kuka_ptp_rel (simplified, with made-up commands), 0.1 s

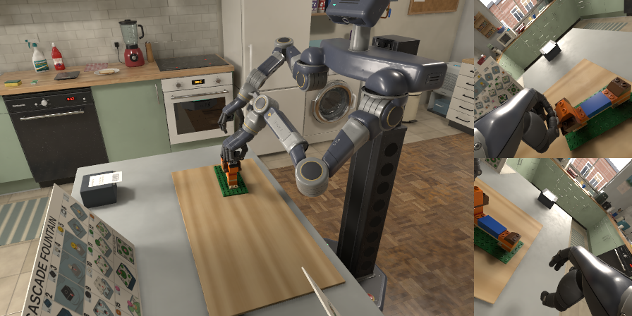R joints 88 102 -98 128 64 -52 58, 403 -300 131, 0 0 -100, 100 -8 0, 51, tips 15 14 124, 24 80 126, 6 79 125, -10 40 66, -21 39 59. L joints 11 63 -69 100 29 -100 64, 483 -19 124, 0 0 -100, -100 8 0, 0, tips 18 -41 106, 19 -55 108, 7 -43 74, -10 -40 66, -21 -39 60. Torso joints 565. Base. Camera 767 972 699, -25 -84 -47, -95 30 -3

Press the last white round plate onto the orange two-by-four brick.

R: PTP_REL {A1 0.05, A2 0.13, A3 0.16, A4 0.02, A5 0.24, A6 -0.02, A7 -0.08}
L: PTP_REL {A1 -0.04, A2 0.33, A3 0.06, A4 0.02, A5 0.32, A6 -0.15, A7 0.10}
L: SET_thumb({thumb_x 0.5, thumb_y -0.6, thumb_z -1.7})
L: SET_index({index_x 0.5, index_y 2.3, index_z -0.9})
L: SET_middle({middle_x 0.0, middle_y 0.0, middle_z -2.1})
L: SET_ring({ring_x 0.0, ring_y -0.3, ring_z -1.3})
